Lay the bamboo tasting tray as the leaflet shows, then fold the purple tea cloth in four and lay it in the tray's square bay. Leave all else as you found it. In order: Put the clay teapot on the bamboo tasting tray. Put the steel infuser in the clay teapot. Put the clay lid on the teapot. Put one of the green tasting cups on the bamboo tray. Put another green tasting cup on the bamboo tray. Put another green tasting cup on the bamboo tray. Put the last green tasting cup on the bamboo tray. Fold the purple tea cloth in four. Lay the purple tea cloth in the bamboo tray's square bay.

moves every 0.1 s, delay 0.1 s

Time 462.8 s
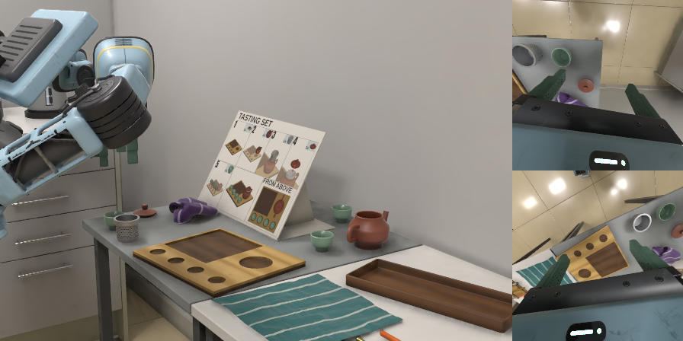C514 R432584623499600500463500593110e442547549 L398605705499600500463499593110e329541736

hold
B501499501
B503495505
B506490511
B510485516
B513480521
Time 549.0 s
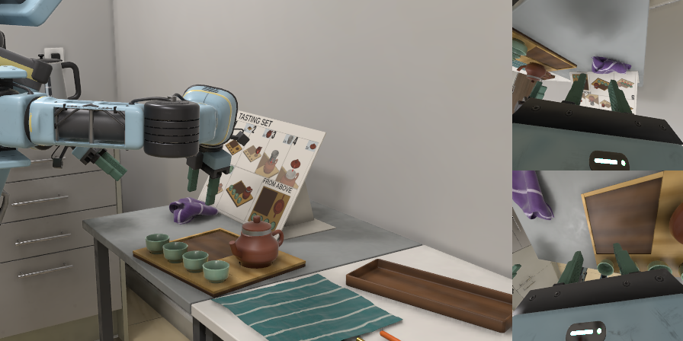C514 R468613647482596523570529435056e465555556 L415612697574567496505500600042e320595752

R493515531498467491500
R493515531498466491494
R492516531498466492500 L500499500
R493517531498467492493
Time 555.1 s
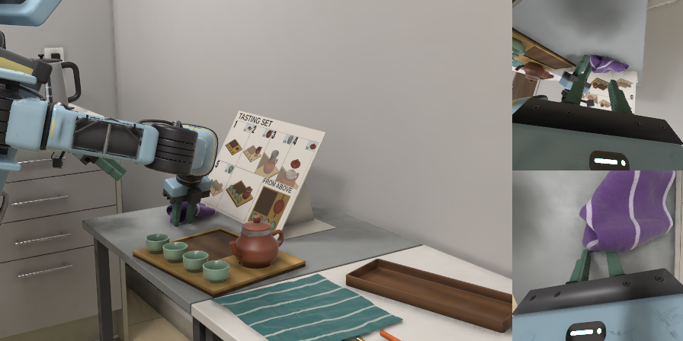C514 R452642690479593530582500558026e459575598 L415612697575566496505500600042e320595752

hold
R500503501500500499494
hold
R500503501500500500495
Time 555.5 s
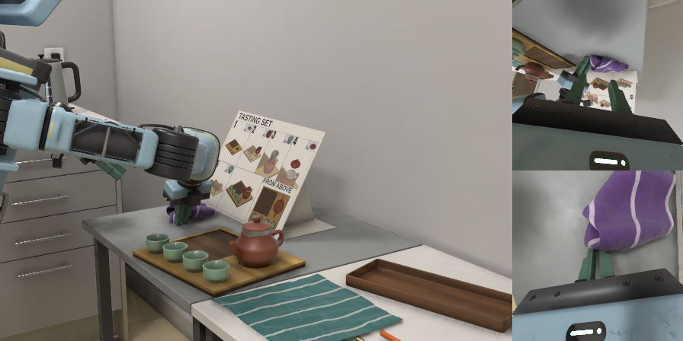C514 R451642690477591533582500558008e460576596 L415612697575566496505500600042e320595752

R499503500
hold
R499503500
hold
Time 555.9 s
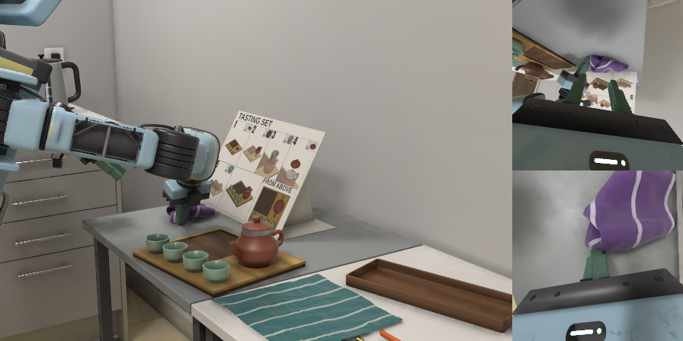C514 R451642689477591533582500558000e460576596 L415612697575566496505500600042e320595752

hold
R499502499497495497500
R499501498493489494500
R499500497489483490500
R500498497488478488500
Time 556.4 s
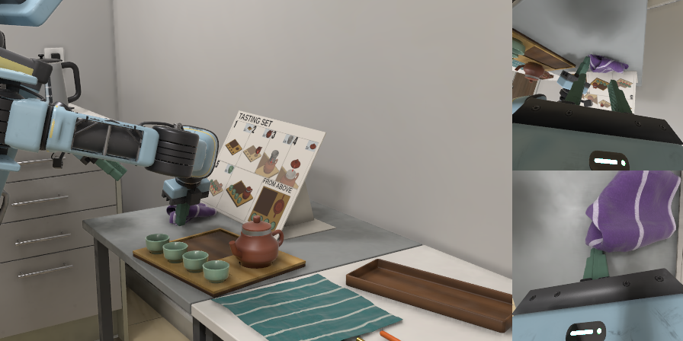C514 R451643689479594527577499564000e459574599 L415612697575567496505500600042e320595752

R501497498491473489500
R501499499494470491516
R500500500496469492500
R500500500498468493525
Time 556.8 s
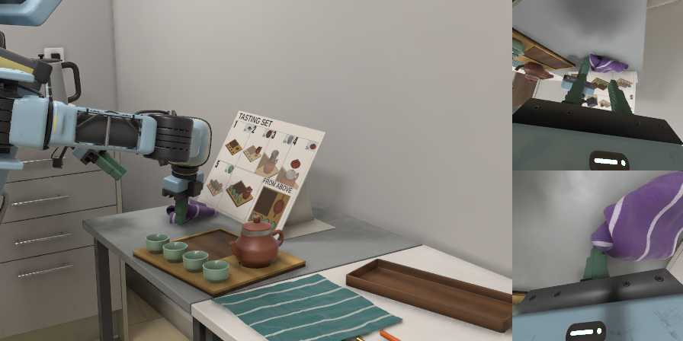C514 R451642688488599508547499588003e456570609 L415612697575566496505500600042e320595752

R501500500499468494500
R500501500498468494500
R500501500498468494500
R500500501498470495500
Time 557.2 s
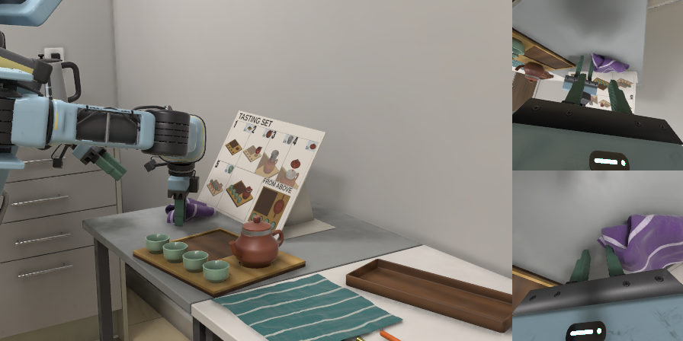C514 R451642688495600502502498600028e455568613 L415612697575566496505500600042e320595752

R499500503499476497500
R498501505499481498500
R497501506500484499500
R495500508500485500500
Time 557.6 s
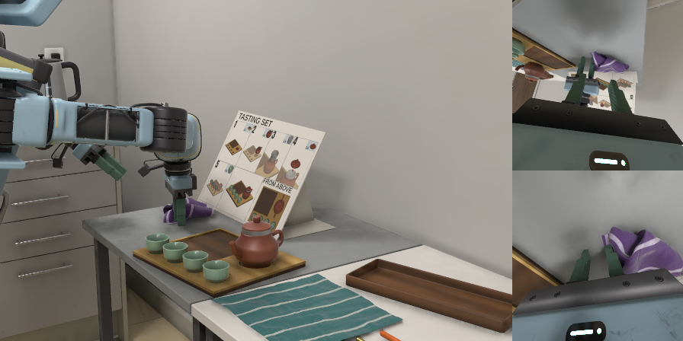C514 R451643689500600500465500594028e453567615 L415612697575566496505500600042e320595752

R495500508500487500500
R496500507500488500500
R498500504500493500500
hold
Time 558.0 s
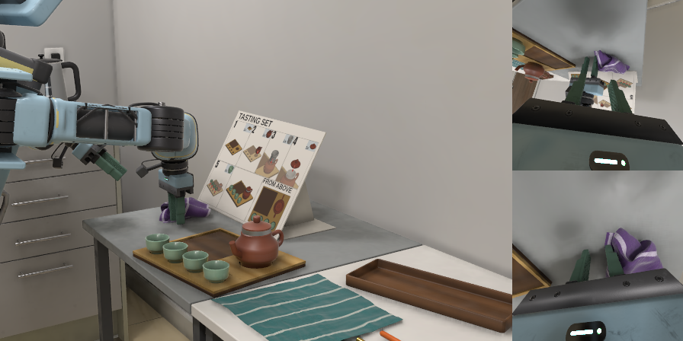C514 R449643692500600500447500585028e451567618 L415612697575567496505500600042e320595752

hold
hold
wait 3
R501497495500506500500
R502494490500514500500
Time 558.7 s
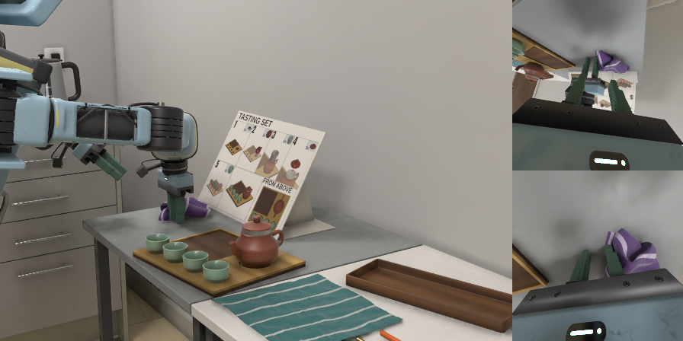C514 R449642693500600500446500584028e451567618 L415612697575566496505500600042e320595752

R502494490500521500500
R500496494501526500500
R498498498501531500500e502496498
R497499499500533500500
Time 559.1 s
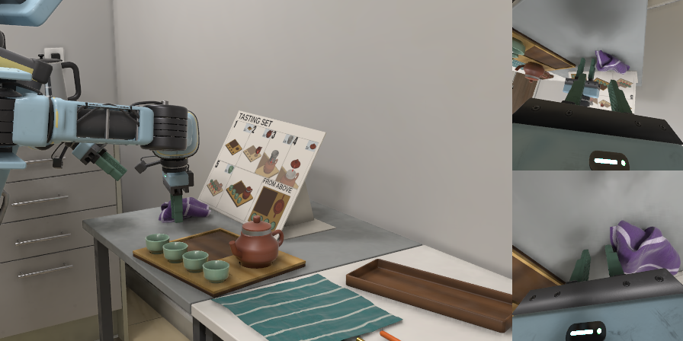C514 R449640689501600500477500597028e454566615 L415612697575566496505500600042e320595752

R496500500500534500500
R497500500501535500500
R497500500501535500500
R497500500501534500500
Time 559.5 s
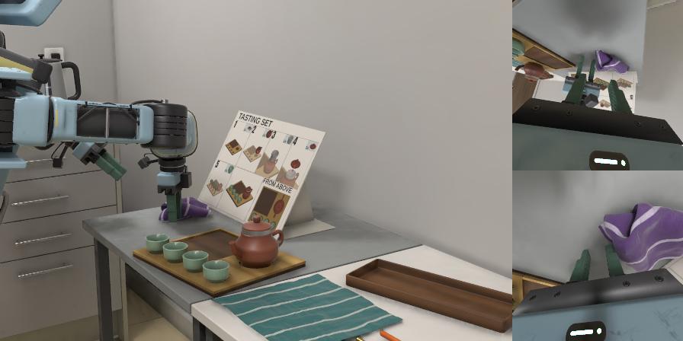C514 R448640689501600500527500596028e454565615 L415612697575567496505500600042e320595752

R497500500501534500500
R497500500501535500500
R497500501500535500500
R496501502500535500500
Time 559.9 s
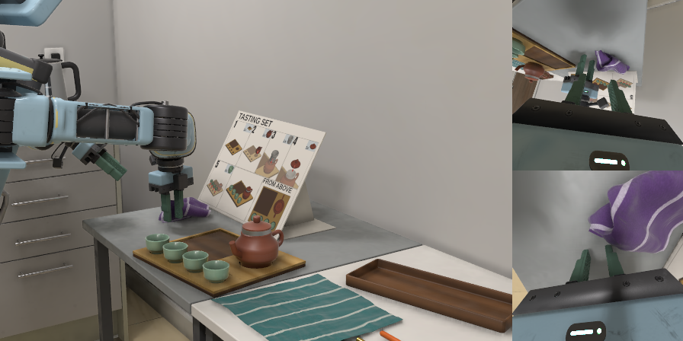C514 R446640689501600500571500571028e454566615 L415612697575567496505500600042e320595752

R494502505501535500500
R494502506501533500500
R495502506501527500500
R496502504500519500500
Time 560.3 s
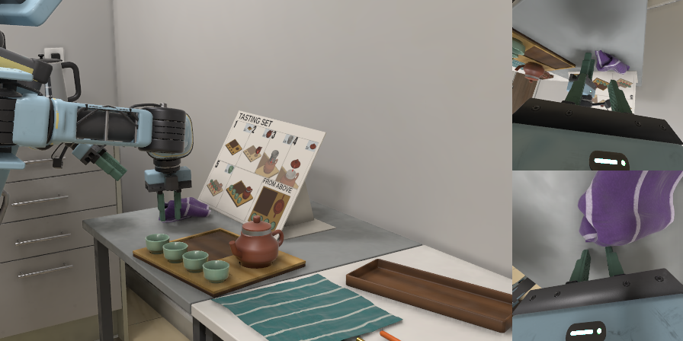C514 R444641691500600500596500529028e452567616 L415612697575567496505500600042e320595752

R497501502500510500500
hold
hold
hold
hold
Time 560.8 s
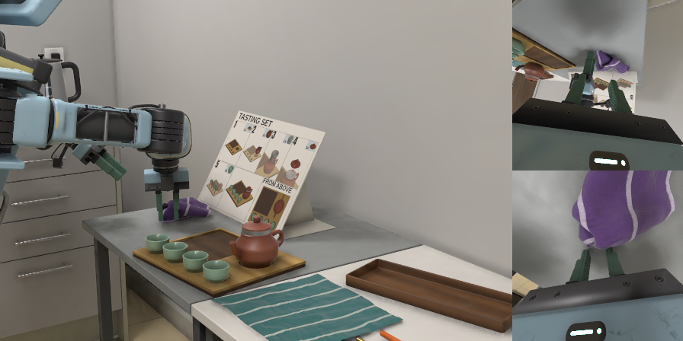C514 R443641692500600500599500516028e452568617 L415612697575566496505500600042e320595752

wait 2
R500502502500497500500
R500504505500494500500
R499505507500495500500
R499503506500497500500
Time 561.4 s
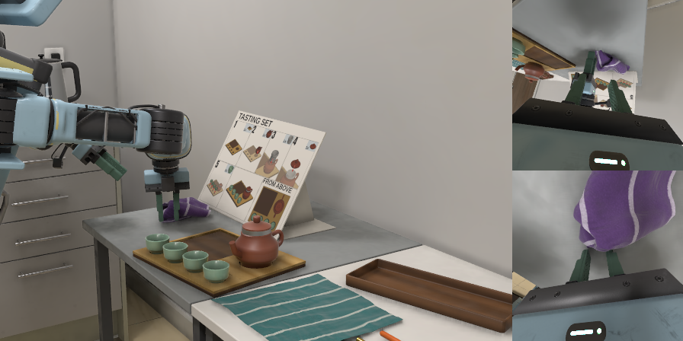C514 R443642693500600500598500521028e451569618 L415612697575567496505500600042e320595752

R499501504
hold
hold
hold
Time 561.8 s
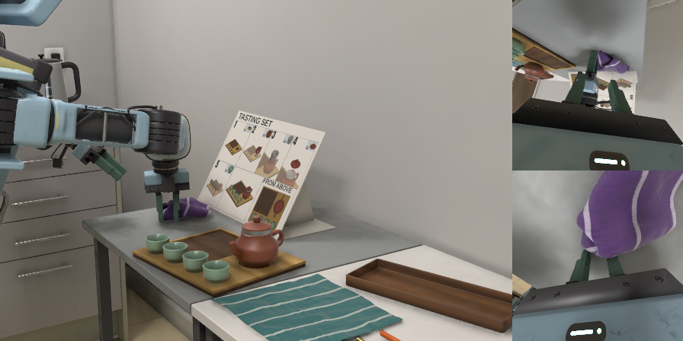C514 R443643695500600500597500523028e450569620 L415612697575566496505500600042e320595752

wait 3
R501502500
R501504500
R500505500
R500504500
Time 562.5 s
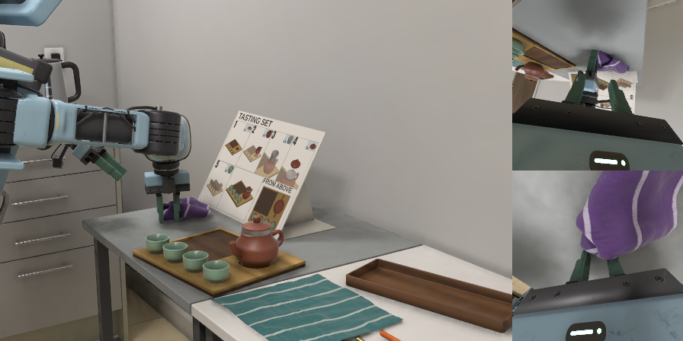C514 R443643695500600500597500523028e449570620 L415612697575566496505500600042e320595752

hold
R501504500500500500493
hold
R502504499500500500490
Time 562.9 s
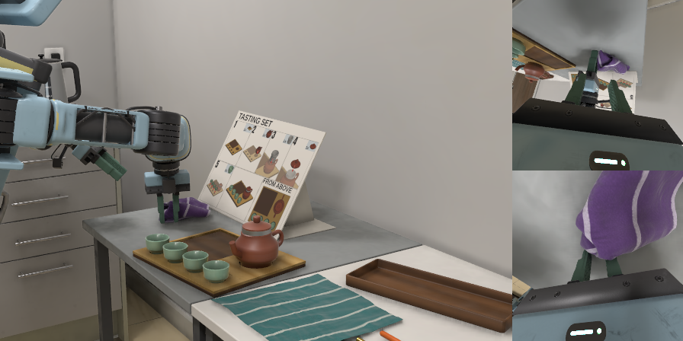C514 R443643695500600500597500523021e449570620 L415612697575566496505500600042e320595752

hold
R503504499499500499494
hold
R502504500500500500495
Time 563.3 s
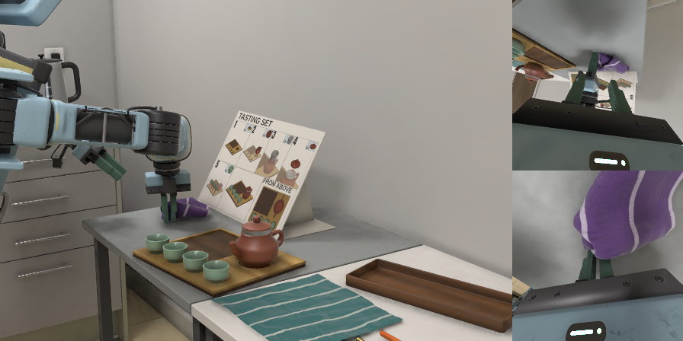C514 R444643695500600500597500524008e449570620 L415612697575566496505500600042e320595752

R503504500500501500500
hold
R502504499
R502504499
hold
R502504499
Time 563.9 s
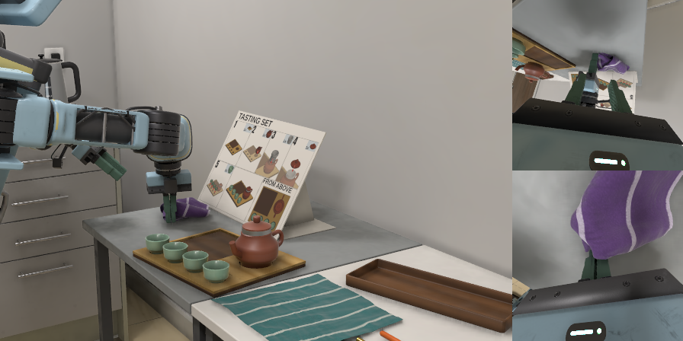C514 R444643695500600500597500523002e449570620 L415612697575566496505500600042e320595752

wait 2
R501496499
R501488499
R501476499
R502468498 L501499500500501500500
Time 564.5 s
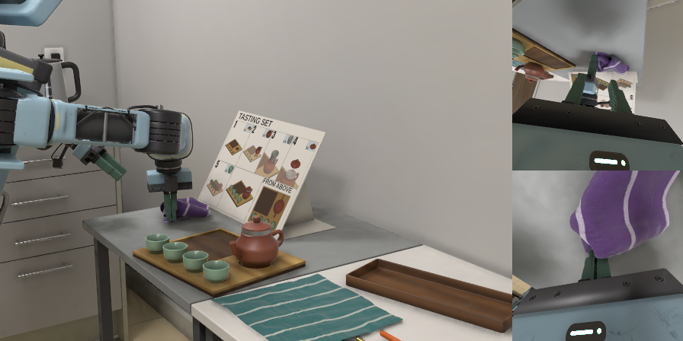C514 R445641695500600500597500523002e450568620 L415612697575567496505500600042e320595752

R505459496 L506497499500504499500
R508454494500501500500 L514494499500509498500
R510449493500502500500e509469490 L525492498499516497500
R511447492 L532490498499521496500
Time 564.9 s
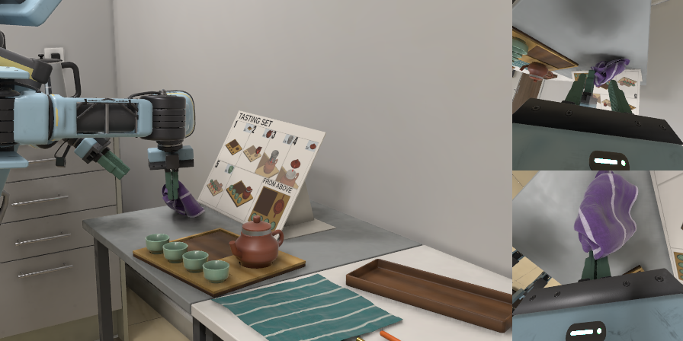C514 R447624693501600500597499522002e453559617 L418611697575566491512500599042e321594753

R511445491499502500500 L529490499499519496500
R511445491500503501500 L520492500499513497500
R511445491500504501500 L510496500499507498500
R511445491500506500500
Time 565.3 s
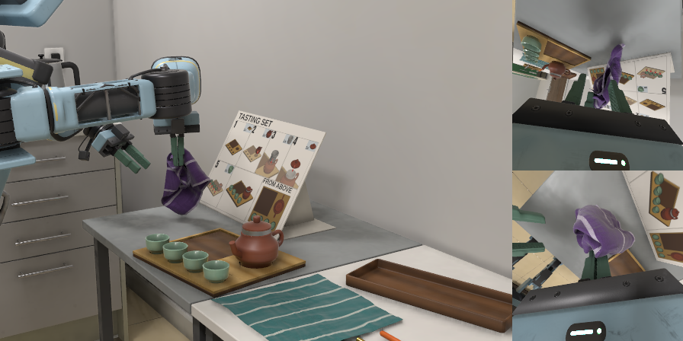C514 R452601690500600500598500519002e456546612 L429607696573562471537500593042e326589755

R511445492500513500500 L500500500
R510446493500519500500
R509450493500524500500
R508455494500526500500
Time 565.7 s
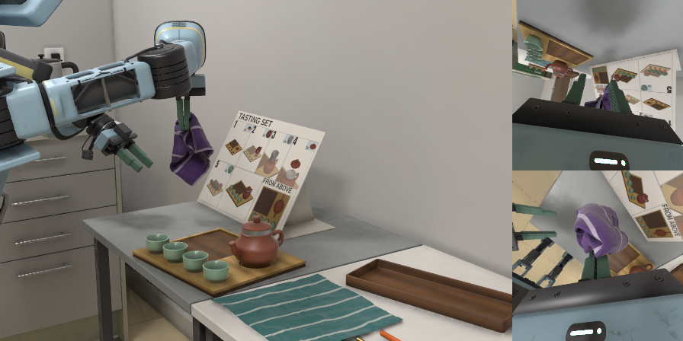C514 R457578686500600500600500502002e455535610 L430607696573561469539500592042e326589755

R506467495500521500500
R504480497500515500500
R502499498500508500500
R501514500500503500500
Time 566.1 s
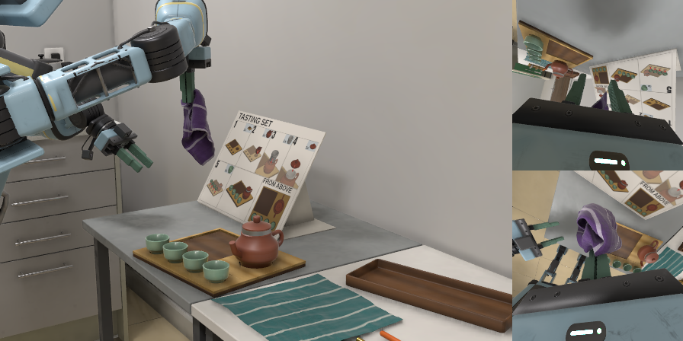C514 R459563684500600500596500471002e453527609 L430607696573561469539500592042e326589755

R501524500
R501528500
R501525500
R501520500
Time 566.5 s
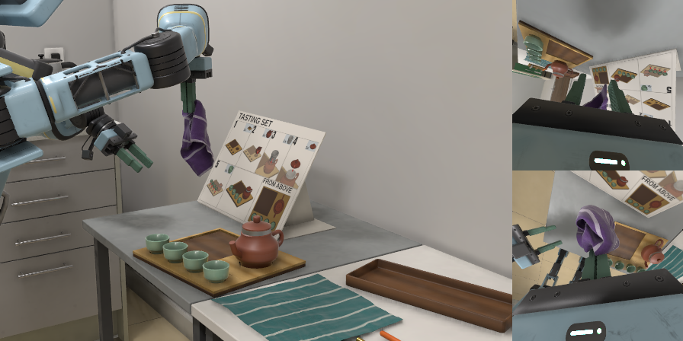C514 R460571684500600500595500468002e455531608 L430607696573561469539500592042e326589755

R500510500
hold
R500500500
hold
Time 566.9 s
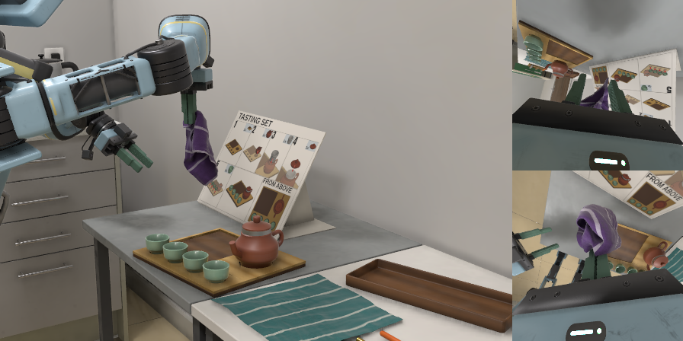C514 R460576684500600500595500468002e456534608 L430607696573561469539500592042e326589755

hold
hold
hold
hold
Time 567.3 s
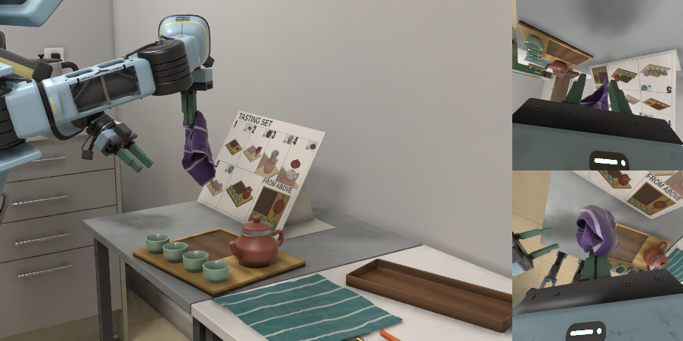C514 R460577684500600500595500468002e456534608 L430607696573561469539500592042e326589755

hold
hold
hold
hold
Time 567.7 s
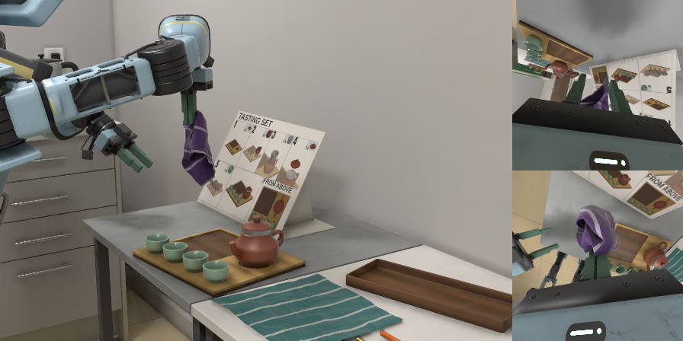C514 R460577684500600500595500468002e456534608 L430607696573561469539500592042e326589755

hold
hold
hold
hold
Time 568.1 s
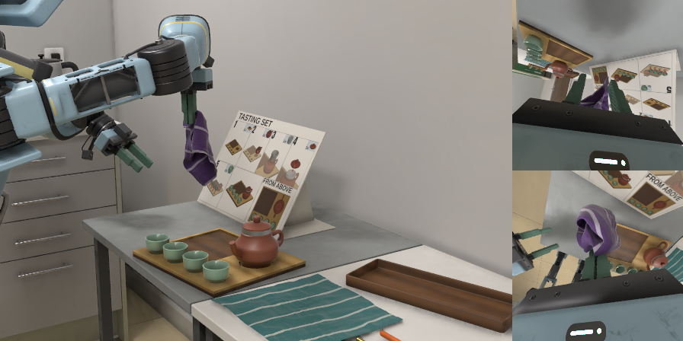C514 R460577684500600500595500468002e456534608 L430607696573561469539500592042e326589755

hold
hold
R494503497499502500500 L495499503
R486506493498504501500 L488498506
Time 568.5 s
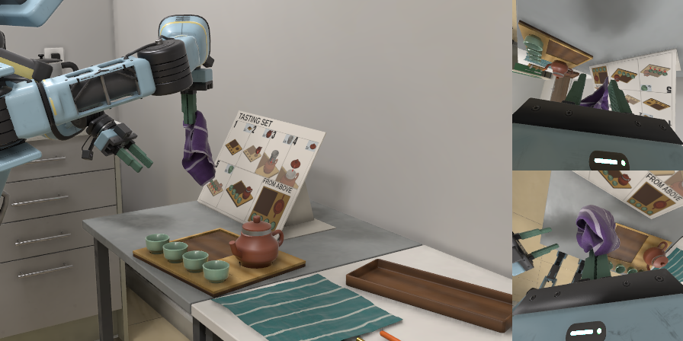C514 R460577684500600500595500468002e456534608 L430607696573561469539500592042e326589755

R475510487496506502500e503500494 L479497511
R466514482494508503500e503499492 L473496515
R458517479493510504500e504504492 L470495518
R454519477493511504500 L471495517
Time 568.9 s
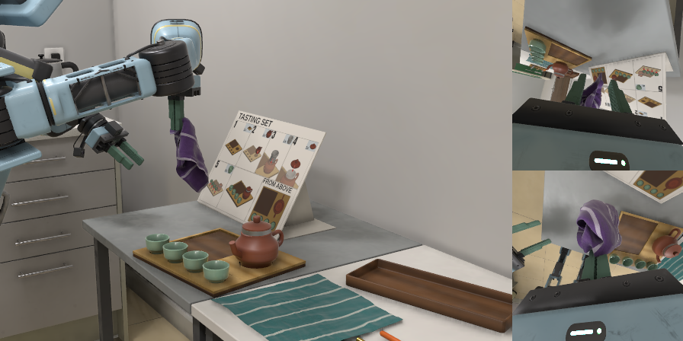C514 R450581678498600494592500461002e457534605 L422605701573561469539500592042e316584757

R456519477493511504500 L477497513
R462517481494509503500 L485497509
R474518490496507503500 L493499504
R487519500497504502500 L498500501
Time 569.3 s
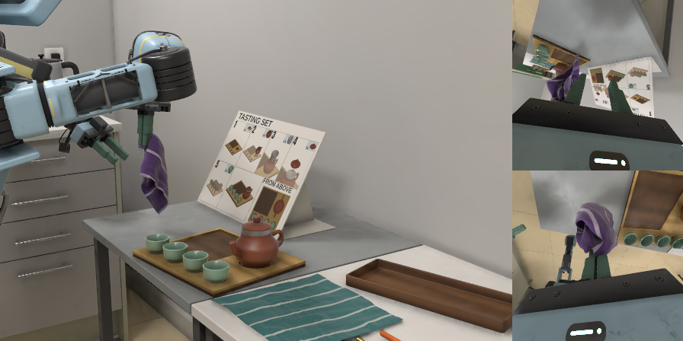C514 R432588669492599486585500447002e459537603 L412604706573561469539500592042e303576759

R500523511499502501500
R511526521501500499500
R517529526502499499500
R518530528502498498500
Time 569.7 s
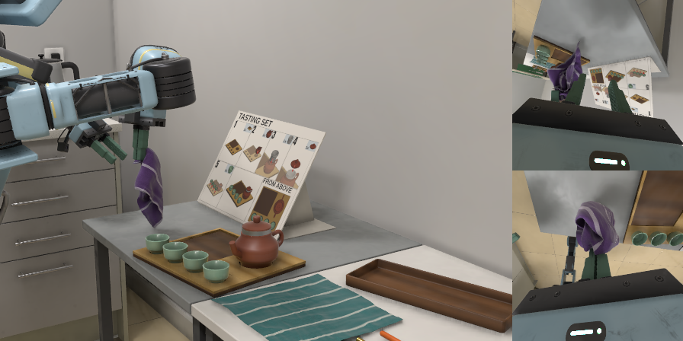C514 R430598673490598484583500444002e458542608 L412604707573561469539500592042e302576759

R519530528503498498500
R519530529504498498500
R520531529504498497500
R520531528504497497500
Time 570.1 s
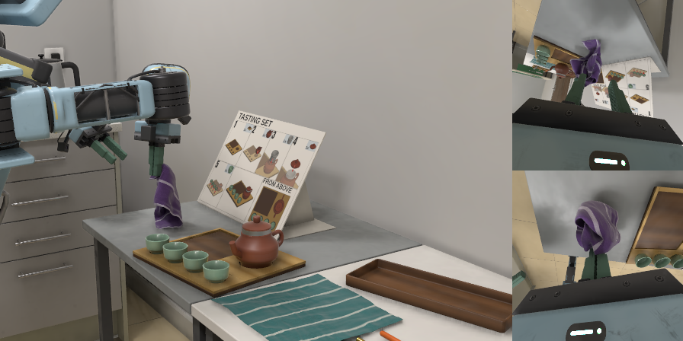C514 R438611685492599488584500446002e454550616 L412604707573561469539500592042e302576759

R520531528505497497500
R521531528506496496500
R520531527506496496500
R518528525505496497500
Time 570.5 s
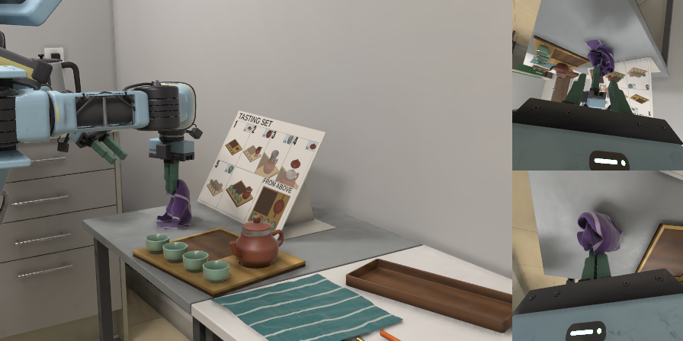C514 R446624697497600493587500450002e448558624 L412604707573561469539500592042e302576759

R514521520504497498500
R510514513503498498500
R506507506
R502502503501500499500
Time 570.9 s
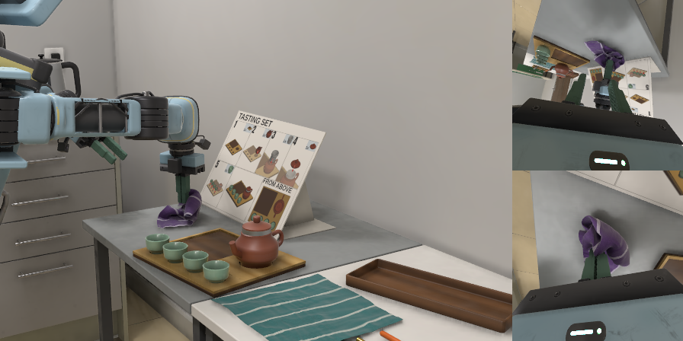C514 R452634705499600499589500454002e442564631 L412604707573561469539500592042e302576759

R501500501
hold
hold
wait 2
R500498500500500500526
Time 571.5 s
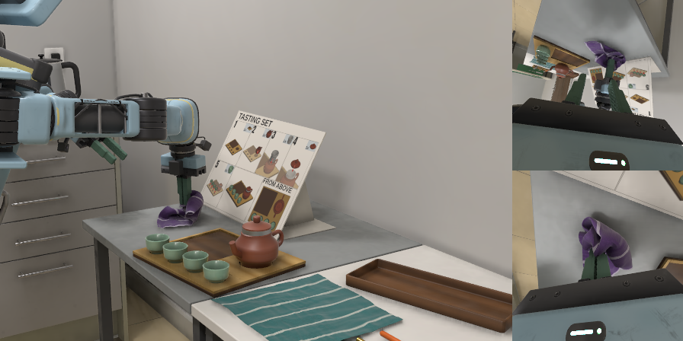C514 R453635706500600500589500454002e441564631 L412604707573561469539500592042e302576759

R500497500
R499495497
R497493494
R494491489500497500500
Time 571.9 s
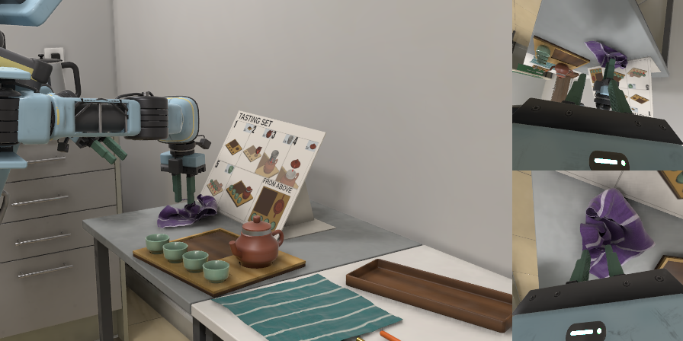C514 R452633705500600500589499454028e442563631 L412604707573561469539500592042e302576759

R490492483500492500500
R487499476500482500500
R486508472500472500500
R485514471499467501500
